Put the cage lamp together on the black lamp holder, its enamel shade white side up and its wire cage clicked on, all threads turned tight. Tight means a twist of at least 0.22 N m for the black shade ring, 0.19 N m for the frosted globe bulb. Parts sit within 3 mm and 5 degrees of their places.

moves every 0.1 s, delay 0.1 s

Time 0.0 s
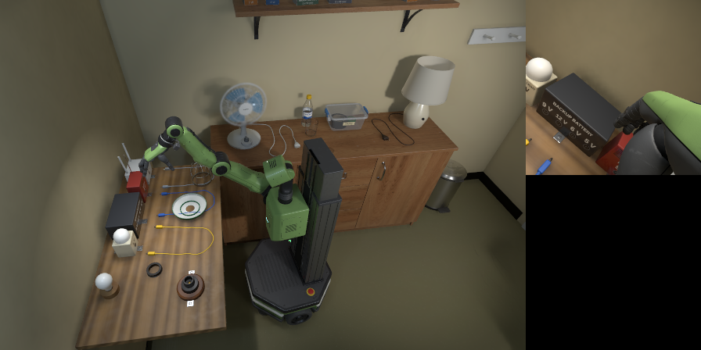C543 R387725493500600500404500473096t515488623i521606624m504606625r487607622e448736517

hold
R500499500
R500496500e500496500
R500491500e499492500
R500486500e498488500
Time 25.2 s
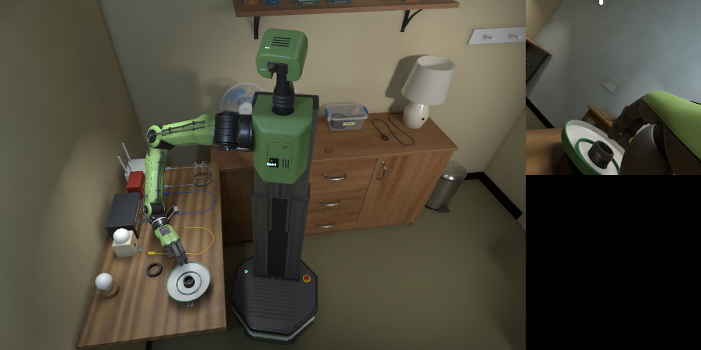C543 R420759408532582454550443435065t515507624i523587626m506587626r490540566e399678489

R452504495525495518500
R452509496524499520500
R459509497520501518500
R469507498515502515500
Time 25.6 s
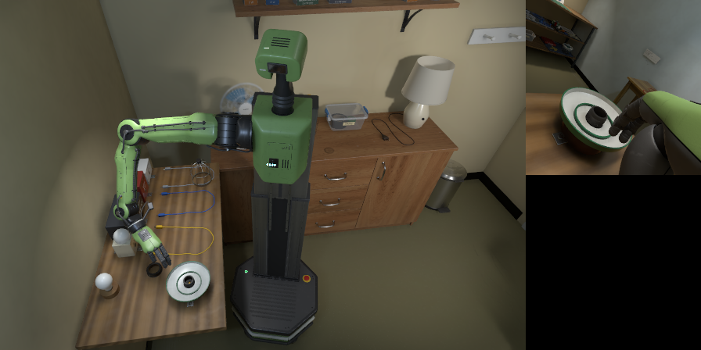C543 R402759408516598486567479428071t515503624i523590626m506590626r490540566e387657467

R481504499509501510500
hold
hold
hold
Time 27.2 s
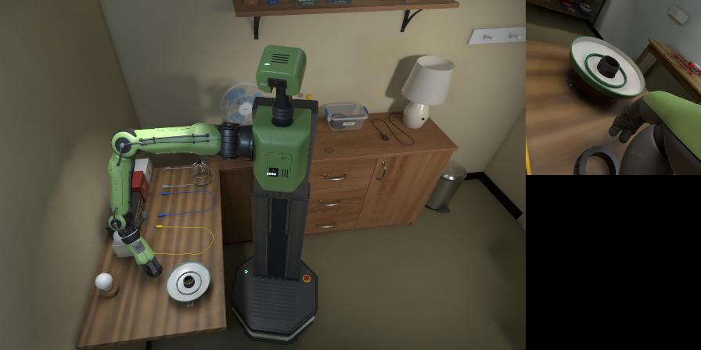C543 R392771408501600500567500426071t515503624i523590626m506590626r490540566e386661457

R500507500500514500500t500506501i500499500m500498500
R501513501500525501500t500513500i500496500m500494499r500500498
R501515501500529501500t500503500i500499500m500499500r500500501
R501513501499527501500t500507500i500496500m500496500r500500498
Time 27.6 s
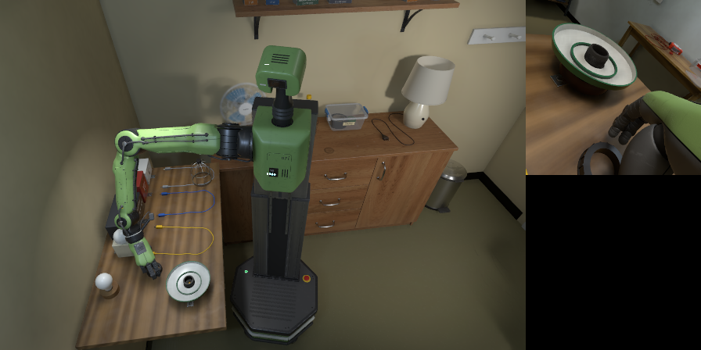C543 R392775408500600501548500412059t515512625i523587626m506586625r490540565e387664463

R500508500499517500500t500501500m500496500r500500501
Rt500503500i500490500m500495500
Rt500498500i500496500m501500500
Ri500500499m500501500
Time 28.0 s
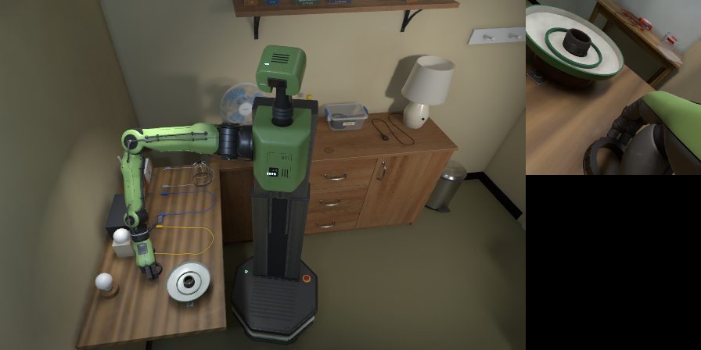C543 R392777408500600500529500404054t515513625i523581626m506583625r490540566e388669470

Rt501509499i500499499m500496499r500500499
Rt501518498i500495500m500492499r500500497
Rt501523496i499490499m500489498
R501499500500497500500t501520496i499489499m500489498r500500497
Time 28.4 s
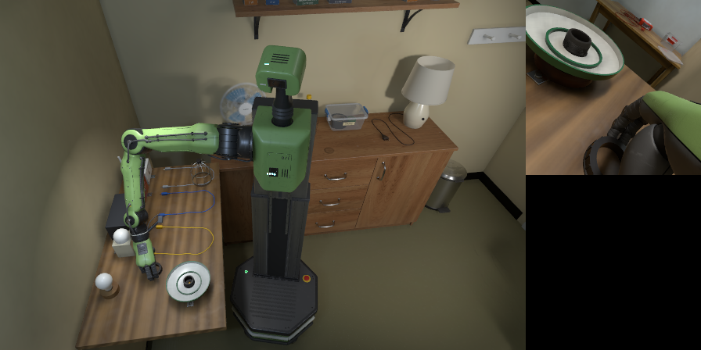C543 R392777408500600500530500404052t515515624i524582625m506582625r490540563e388669470

R500494500500487500500t501521496i499487498m500487497r500500497
R500489499501477500500i499487499
R499487499501473500500i499488499m500488498r500500497
R500488499500475500500r500501497
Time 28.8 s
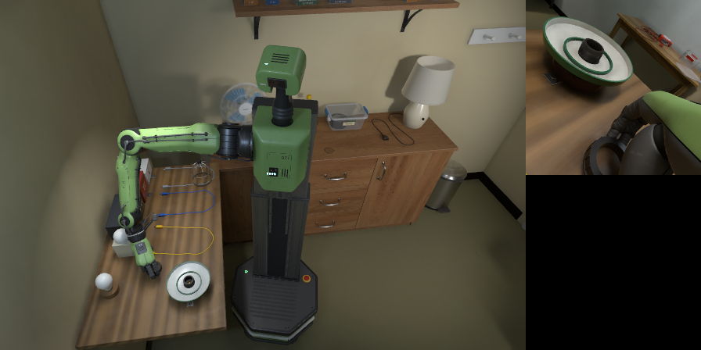C543 R392774408500600500550500413051t515515624i524581625m506581625r490540561e387666465

R500492500500484500500
hold
Rr500501498
R501500501
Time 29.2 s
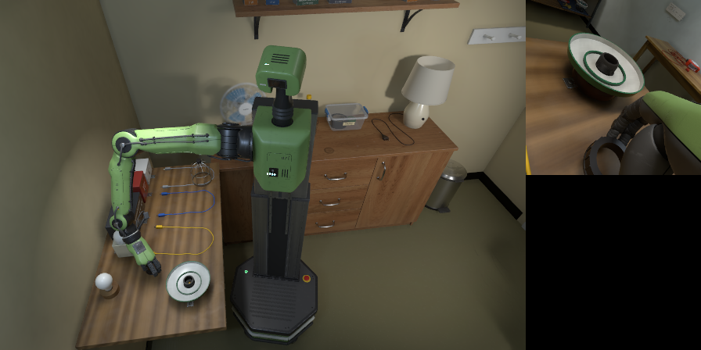C543 R392772408500600500565500424051t515515624i524581625m506581625r490541558e386661458

hold
Rt502522496r500501499
R502495494500499499500
R505487485499497497500
R512476472499494495500
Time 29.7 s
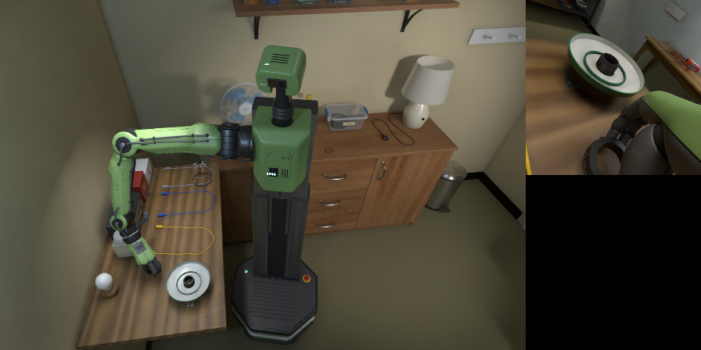C543 R392771407501600500565500424051t515515624i524581625m506581625r490543556e386661458

R519467462498491493500
R533467462499489495500
R549475470500489498500
R561485482501489502500
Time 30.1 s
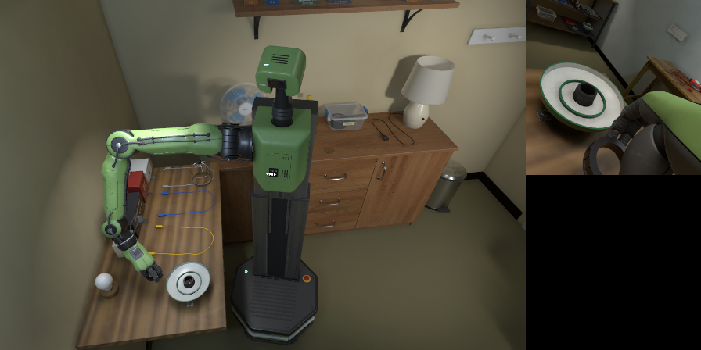C543 R401760394508600499574493433051t515515624i524581625m506581625r490543556e387655448

R565492492500490505500
R556495500499492505500
R541495504499494504500
R523497504499497503500
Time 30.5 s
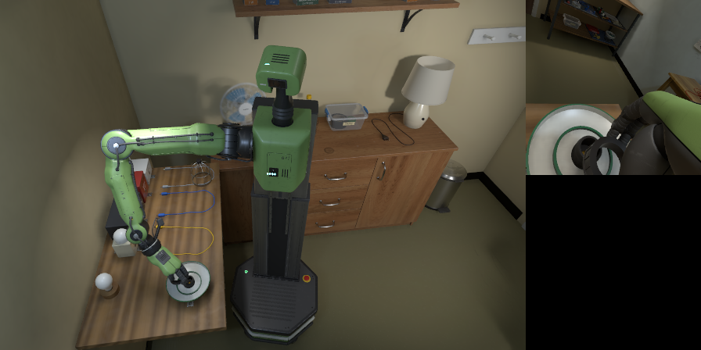C543 R425755389503600501583498444051t515515624i524581625m506581625r490543556e390647437

R510498502
R502500501500500500500
hold
hold
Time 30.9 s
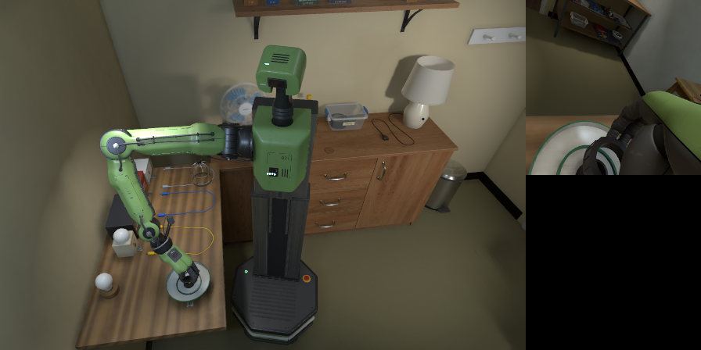C543 R431754391500600500584500446051t515515624i524581625m506581625r490543556e390645434

hold
hold
R500505500e500506500
R500512500e500512499
R501516499e500516499
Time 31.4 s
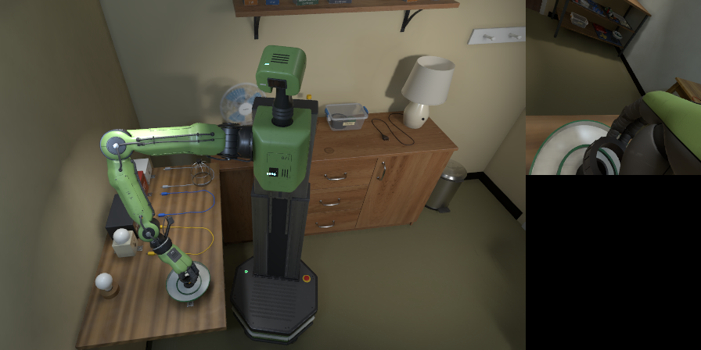C543 R431755391500600500584500446051t515515624i524581625m506581625r490543556e390646435

R501513499e500513499
hold
hold
hold
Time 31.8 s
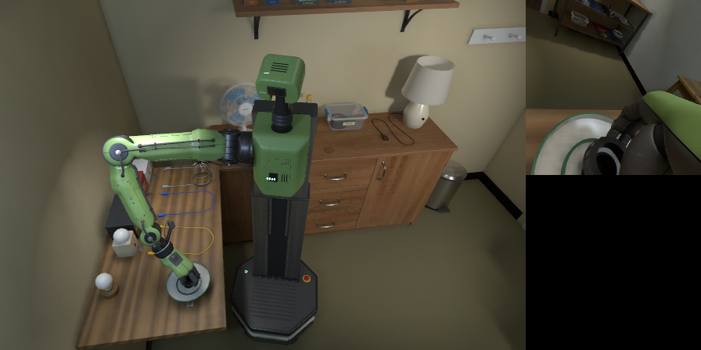C543 R431760390500600500584500446051t515515624i524581625m506581625r490543556e390651434

hold
hold
R499500499
R499500499500501500500
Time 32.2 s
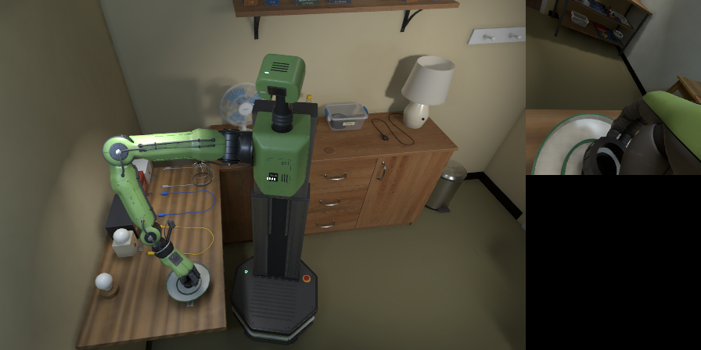C543 R431760390500600500584500446051t515515624i524581625m506581625r490543556e390651434

hold
hold
R500501500
R500505500e500505500
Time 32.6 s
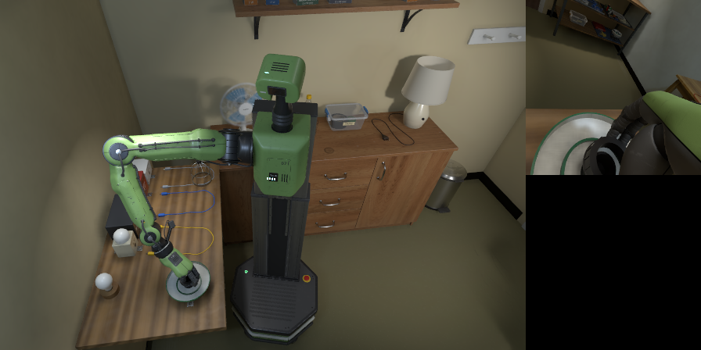C543 R431760390500600500584500445051t515515624i524581625m506581625r490543556e390651435

R500512500e500512500
R500517500e500517500
R500515499e500516499
R500508499e500509499
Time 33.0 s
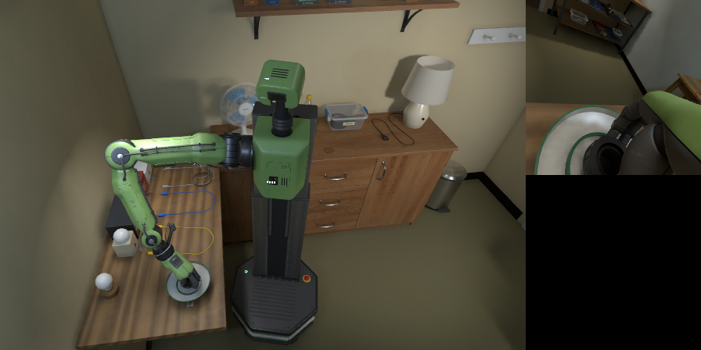C543 R431765390500600500584500445051t515515624i524581625m506581625r490543556e390655435

hold
hold
hold
R500504500501516499500
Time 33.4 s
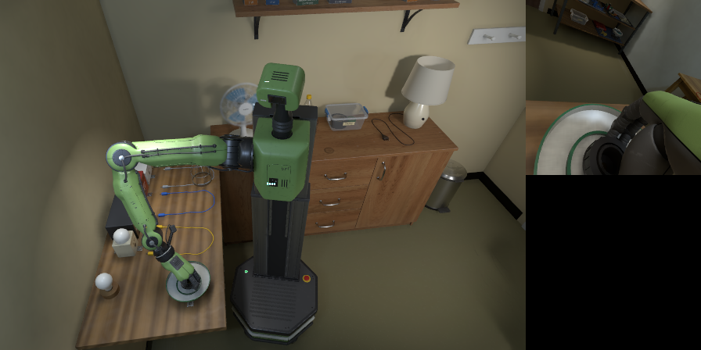C543 R431766390500600500584500445051t515514624i524580625m506581625r490543556e390657434

R500506500502533498500t502524496
R501505501499541502500
R501503502497541505500
R499500503500540500500
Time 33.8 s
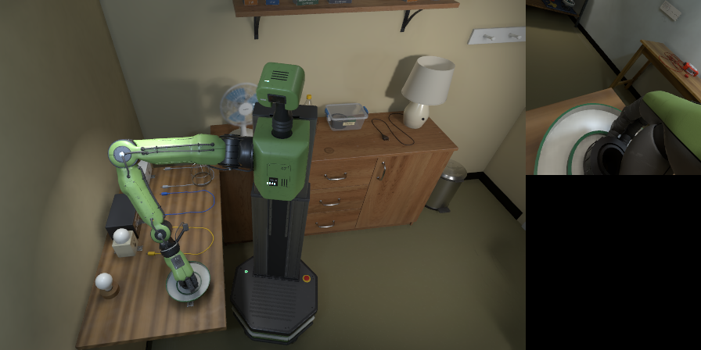C543 R432767390499600500553500415051t514513624i524579625m506579625r490543556e388661442

R498500503502540491500t502519497i499493499m500492498
R497500503502539485500t501506500i500497500m500497500
R498500502501533485500t500498500i500499500m500499500
R501499501499503499500t501496500i500501500m500501500
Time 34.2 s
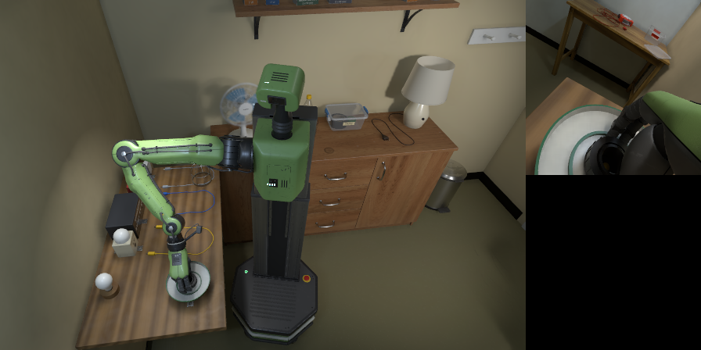C543 R431766390511599500501500400052t513514624i524581625m506582625r490543556e387668452

R504499499498471513500t501495500i499502500m500501500
R505502497498452512500t500495500i500502500m500502500
R503504497498447503500t500497500i500502500
R499501499499445500500r500499503
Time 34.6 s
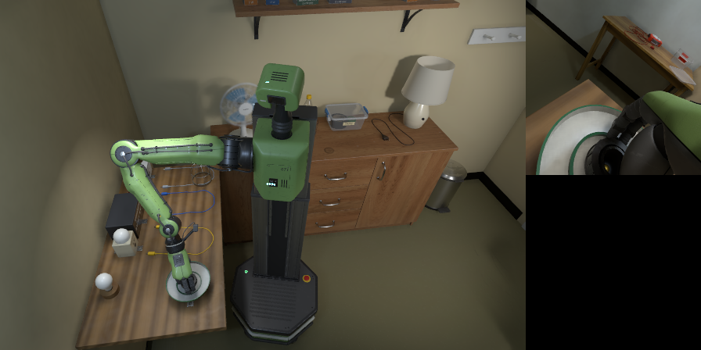C543 R432767390501600500540500408060t514509624i524583625m506584625r490543556e387665449

R497496502499443502500t501500500r500498504
R499495503495443506500r500498505
R501497502490443507500t501504500i500497500m500497500r500498508
R501498503490443505500t501506500i500495500m500495500
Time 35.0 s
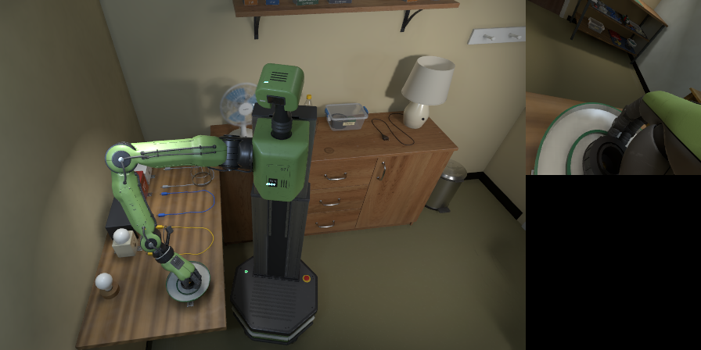C543 R431766390498600495594500466061t514508624i524584625m506584625r490541560e391656432

R500499502494449502500i500495500
R500500500499484500500t500505500i500495500m500495500
R501501499502526499500t500507500i500497500m500497500r500501500
R500500500507551497500t500517498i499493499m500494498r500500497
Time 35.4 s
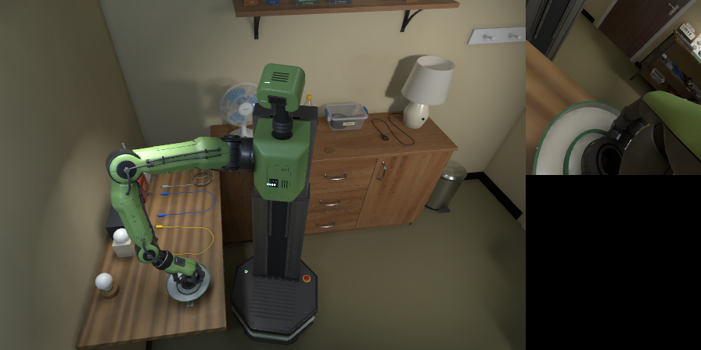C543 R431766390499599487600502509053t515511624i524580626m506580625r490540566e398651418

R499500500511557495500t502525496i498490499m500491498
R501503498510558493500t504523496r500500497
R503505497505558494500t506522496i499485498m500486497r500500497
R503503500501558498500t505524496i499488498m500489498r500500497
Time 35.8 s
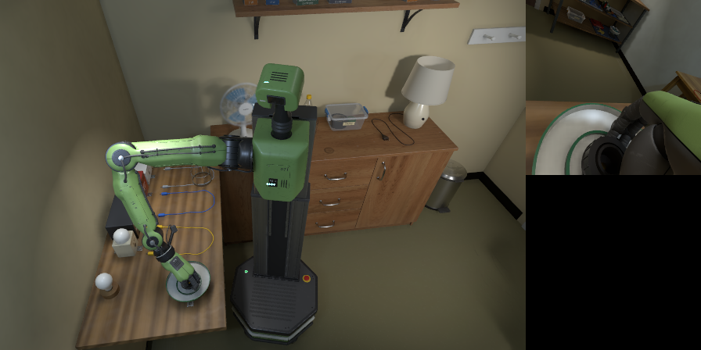C543 R431766389501600500576500435051t513512624i524578625m506578625r490540563e390657435

R501499503500556501500t504523497i499492499m500494499r500500498
R499497504502553494500t502510500i499498500m500498500r500500501
R499498503502549485500t501499500i499500500m500499500r500500502
R501498502500519493500t501497500i500501500m500500499
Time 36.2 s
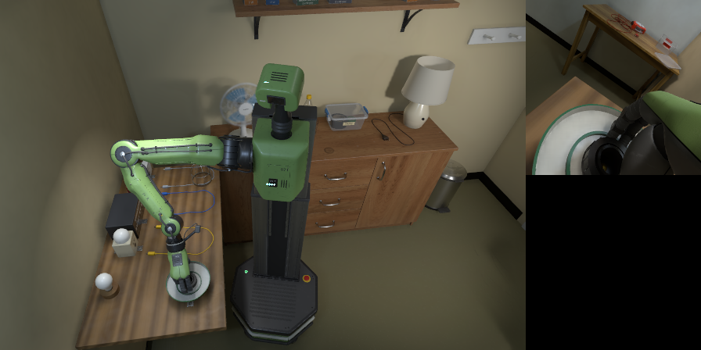C543 R431766390507600500509500400052t512512624i524579626m506579625r490540561e387666450

R504499502499481509500t501496500i500502500m500502500
R505503498498455512500t501495500i500502500m500502500
R504506497498446504500t500497500
R500503499499444500500i500501500
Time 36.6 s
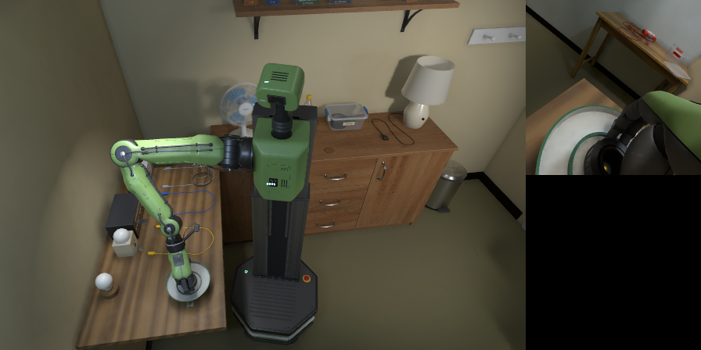C543 R432766390501600500536500407059t513508624i523582626m506582625r490540562e387665449

R498497502499443501500t501501500i500503500m500502500r500500502
R499495503496443505500
R500497502490443507500t502504501i500499500m501499501r500500503
R501499502489443505500t501507501i500496500m501495501
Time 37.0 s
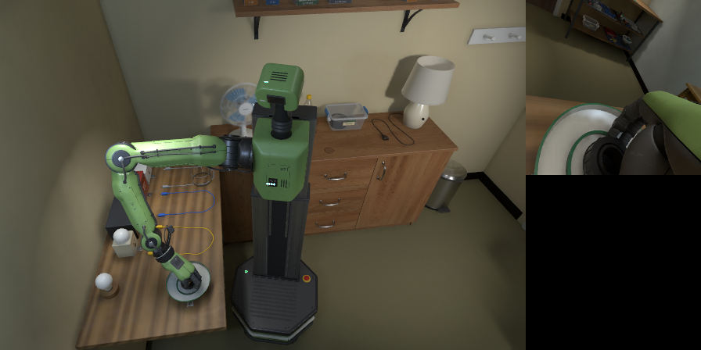C543 R431766390498600493596500471060t514508624i523584626m506583625r490540564e392654429

R500500501493445503500t501506500m500495500r500500502
R500500500498476501500t500504500i500495500m500500499
R501499499501518499500t500501500i500499500m500498499
R500499501506548498500t499510499i500495500m500494499r500500498
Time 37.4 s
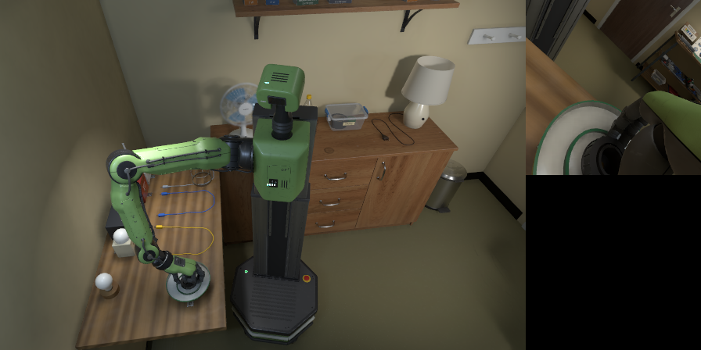C543 R431766390500599487599502512054t516511625i524581626m506581625r490540566e399651417

R499500501511557495500t501520497i499491499m500489498r500500497
R500502498510558493500t502524496i499489498m500488497
R502505496506558494500t504520497m500485497r500500497
R502504498502557498500t504524496i499488498m499486497r500500497
